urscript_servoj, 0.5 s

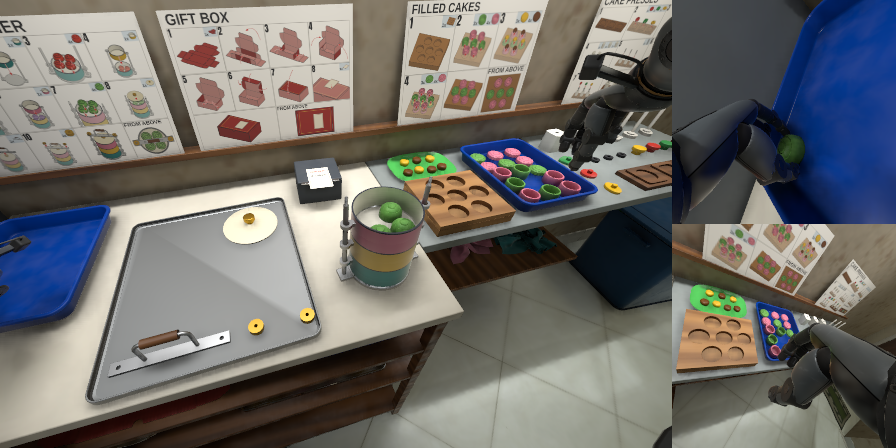R joints 67 114 -56 97 -91 69 -142, 521 -472 261, 0 -1 -100, 86 -51 0, 42, tips 17 18 124, 26 76 125, 6 76 125, -13 40 67. L joints 60 98 -91 97 53 -69 91, 482 647 23, -25 18 -95, -42 -90 -6, 27, tips 17 -17 123, 26 -76 125, 6 -44 74, -13 -40 67. Torso joints 573. Base. Head -7 43. Camera 132 -10 512, 72 -9 -69, -12 -99 0
servoj([1.1706, 1.9833, -0.9811, 1.6978, -1.5861, 1.2108, -2.4848]) # right
rq_move(143) # right
set_thumb([0.017, 0.018, 0.124]) # right
set_index([0.026, 0.076, 0.125]) # right
set_middle([0.006, 0.076, 0.125]) # right
set_ring([-0.013, 0.040, 0.067]) # right
servoj([1.0460, 1.7147, -1.5843, 1.6993, 0.9174, -1.2007, 1.5914]) # left
rq_move(184) # left
set_thumb([0.017, -0.017, 0.123]) # left
set_index([0.026, -0.076, 0.125]) # left
set_middle([0.006, -0.044, 0.074]) # left
set_ring([-0.013, -0.040, 0.067]) # left
set_torso([0.573])
set_base([0.000, 0.000, 0.0000])
set_head([-0.1216, 0.7587])

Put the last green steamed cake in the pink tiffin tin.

servoj([1.1697, 1.9868, -0.9826, 1.6986, -1.5831, 1.2076, -2.4867]) # right
rq_move(144) # right
set_thumb([0.017, 0.017, 0.124]) # right
set_index([0.026, 0.076, 0.124]) # right
set_middle([0.006, 0.076, 0.124]) # right
servoj([1.0749, 1.7563, -1.5530, 1.7443, 0.9387, -1.2443, 1.5523]) # left
rq_move(228) # left
set_thumb([0.018, -0.022, 0.123]) # left
set_index([0.026, -0.070, 0.124]) # left
set_middle([0.006, -0.044, 0.070]) # left
set_ring([-0.013, -0.040, 0.063]) # left
set_base([0.000, 0.000, 0.0003])
